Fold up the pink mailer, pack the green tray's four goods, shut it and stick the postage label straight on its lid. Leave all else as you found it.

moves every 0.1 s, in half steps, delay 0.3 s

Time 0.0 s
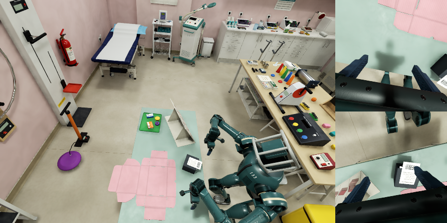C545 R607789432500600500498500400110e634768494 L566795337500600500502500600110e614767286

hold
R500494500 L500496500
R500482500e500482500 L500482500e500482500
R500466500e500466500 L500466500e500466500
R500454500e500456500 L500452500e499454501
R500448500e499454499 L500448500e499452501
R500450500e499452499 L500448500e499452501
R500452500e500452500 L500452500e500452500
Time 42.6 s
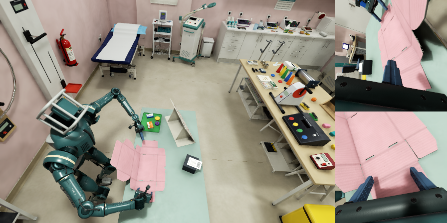C545 R487834362510579561596510472091e408780315 L474813462540553425456583535000e402749547

R497496505490524509500 L531516459521470535500e562446396
R497494505489526512500 L525520448522468537500e560464387
R497494508489528512500 L526522439525466540500e556482380
R497494508488530514500 L525522432527462543500e555512381
R495494507486532515497 L522520429526462544500e548538389
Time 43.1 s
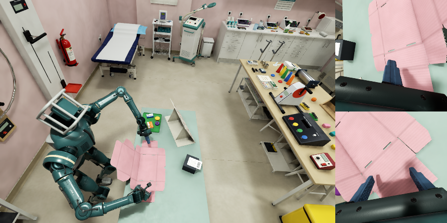C545 R486832364515586549585514449088e407777312 L487816456536579450423555533000e423727522

R497492508485534513507 L519518434526464541500e541556396
R494494508485534513500 L516516443522470537500e531566405
R494492508488532514500 L514512453517476528500e521564416
R494492508488534514496 L509510468512482519500e510550440
R495492507486534515500 L504504486
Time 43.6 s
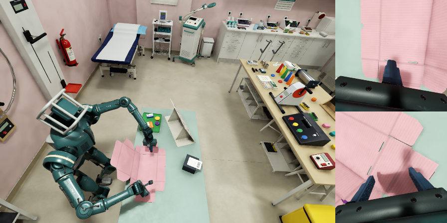C545 R485831365516593534565516426085e409774313 L494821438513597480402516512000e437732492

R493492507486532515500 L500502497503498503500
R493490507485532513500 L501500501
R491492508485534513497 L500502500500500500500
R492492510486534515507
R494492508486532515500
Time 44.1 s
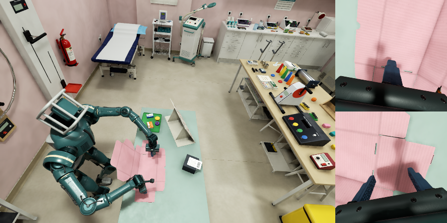C545 R484828367512598518537513408081e414771316 L496823431500599490400500500000e439742478

R494492508485532513500
R493492507488526511500
R496496504494514505500
R500498500499504501503
hold
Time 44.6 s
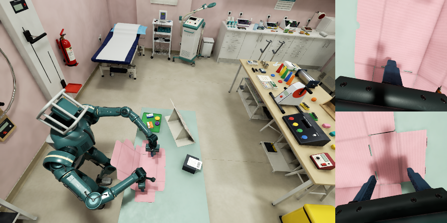C545 R482826370503600502506502400078e420769323 L496823431500599490400500500000e439742478

R500500500500500500495
hold
hold
hold
hold
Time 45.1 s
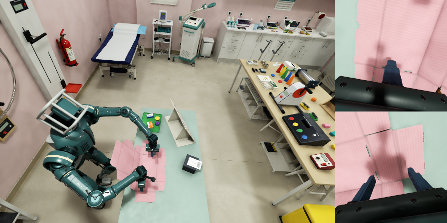C545 R481825370500600500500500400079e421768325 L496823431500599490400500500000e439742478

L499500501
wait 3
B503500501
B515499503
B531498507
R504504499501500501500 L504504499 B544497511
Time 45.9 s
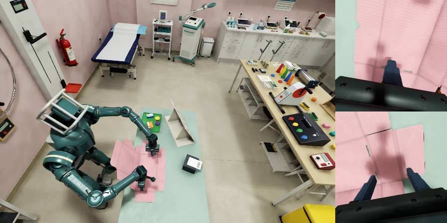C545 R481825370500600500500500400076e421768325 L496823431500599490400500500000e439742478

B548497512
B543497511
B530498507
B513499503
hold
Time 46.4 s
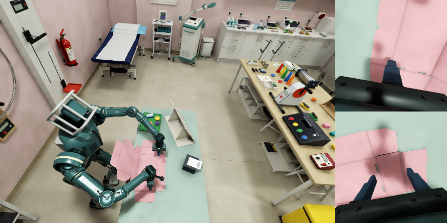C545 R499825372500600500503500400076e440768325 L512823434500599490400500497000e454742479

hold
hold
hold
hold
R500500500
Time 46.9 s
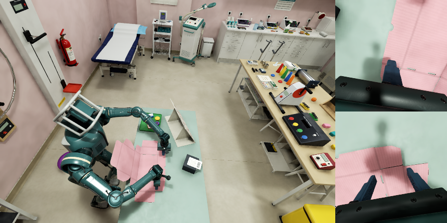C545 R507825373500600500504500400076e449768325 L519822435500599490400500496000e461742480

hold
hold
hold
R481504517
R463508536500502500500
R448510550
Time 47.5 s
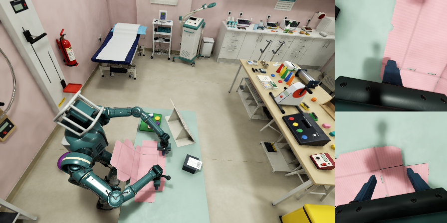C545 R507825373500600500504500400076e449768325 L519823435500599490400500496000e461742480

R440512556500502500500
R436514560500502500500
R437514559500504500500
R439518555
R442524549
